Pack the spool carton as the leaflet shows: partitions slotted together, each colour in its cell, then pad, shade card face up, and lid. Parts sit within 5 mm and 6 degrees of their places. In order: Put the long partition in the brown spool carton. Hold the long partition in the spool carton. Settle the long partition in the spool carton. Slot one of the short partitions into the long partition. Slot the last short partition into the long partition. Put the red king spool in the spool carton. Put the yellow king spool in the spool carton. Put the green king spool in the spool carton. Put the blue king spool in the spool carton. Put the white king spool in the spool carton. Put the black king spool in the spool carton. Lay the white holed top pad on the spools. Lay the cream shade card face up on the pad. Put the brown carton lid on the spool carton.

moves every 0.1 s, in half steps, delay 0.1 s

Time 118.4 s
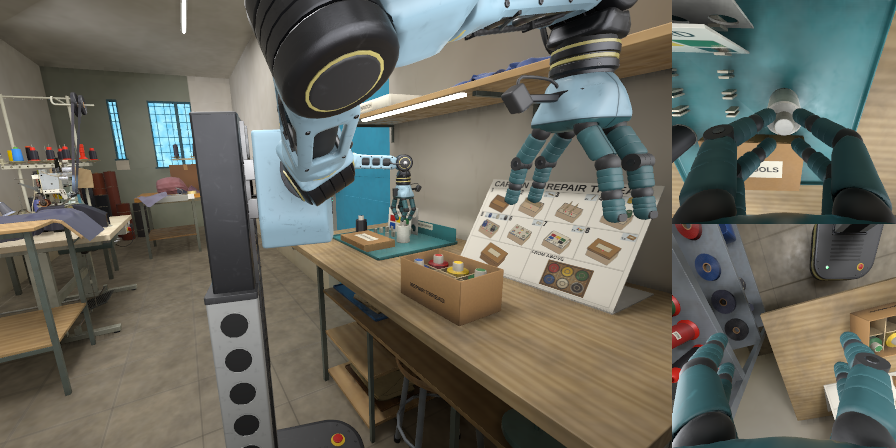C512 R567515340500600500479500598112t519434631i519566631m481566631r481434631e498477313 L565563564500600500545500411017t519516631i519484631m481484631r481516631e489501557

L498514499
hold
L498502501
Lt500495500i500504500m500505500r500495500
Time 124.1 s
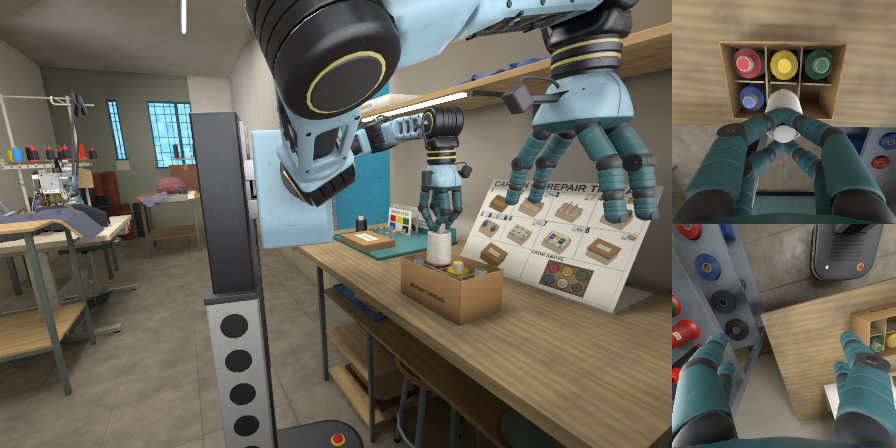C512 R567515340500600500479500598112t519434631i519566631m481566631r481434631e498478313 L557539422501600500545500411000t519503630i519494631m481495631r481505631e533484495

L497534503498500499500
L497556503
L496574501
L496582501
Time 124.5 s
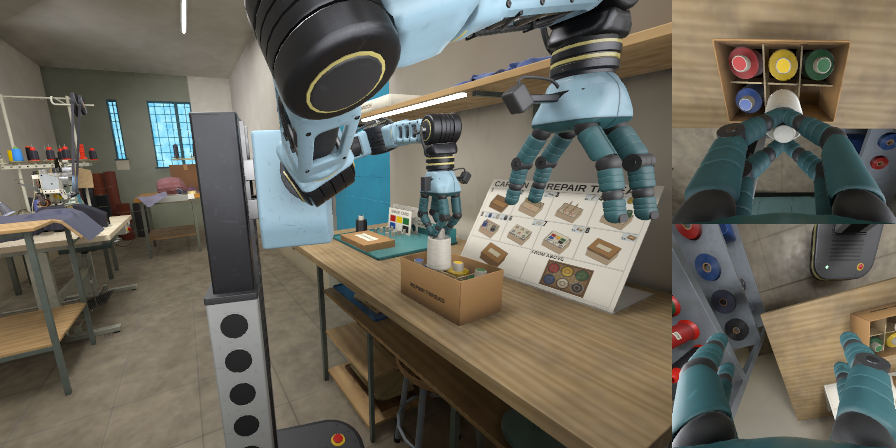C512 R567515340500600500479500598112t519434631i519566631m481566631r481434631e498478313 L556545422501600499545499411000t519503630i519494631m481495631r481505631e534487496

L496584501
L496580501
L497568503
L497552503
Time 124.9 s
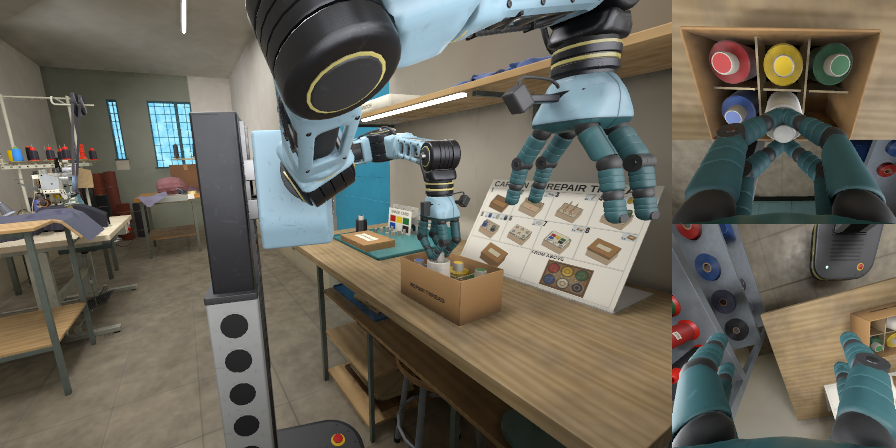C512 R567515340500600500479500598112t519434631i519566631m481566631r481434631e498478313 L556559422501600499545499411000t519503630i519494631m481495631r481505631e535493495

L497536503
L498522501
hold
Lm500536472r500464472
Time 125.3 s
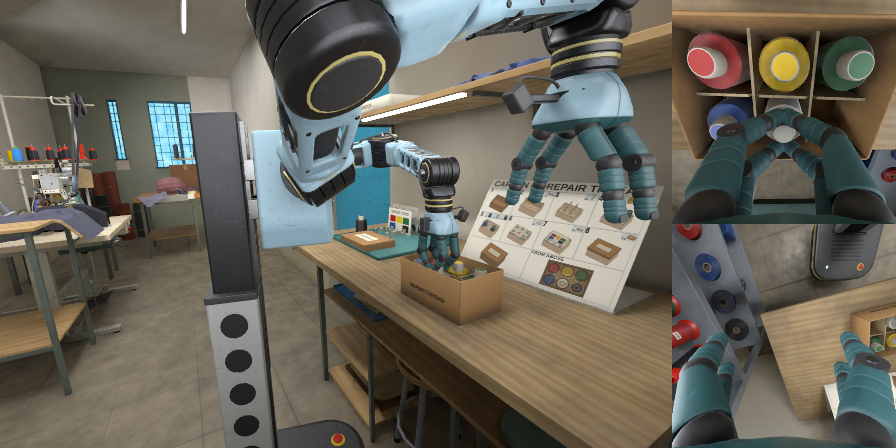C512 R567515340500600500479500598112t519434631i519566631m481566631r481434631e498478313 L556565422501600499545499411000t519503630i519494631m481495631r481505631e535495495

Lt500483489i500528481m500528481r500472481
Lt500496497i500511494m500510494r500490494
Lt500506501i500497500m500496500r500504500
Lt500506501i500495500m500494500r500505500
hold
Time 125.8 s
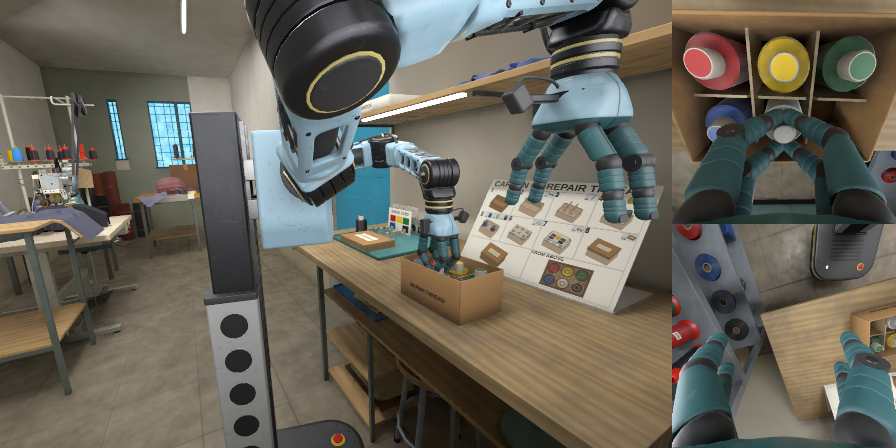C512 R567515340500600500479500598112t519434631i519566631m481566631r481434631e498478313 L556565422501600499545498411000t519506630i519494631m481494631r481506631e535495495

hold
hold
Lr500501500
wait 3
L497500503
hold
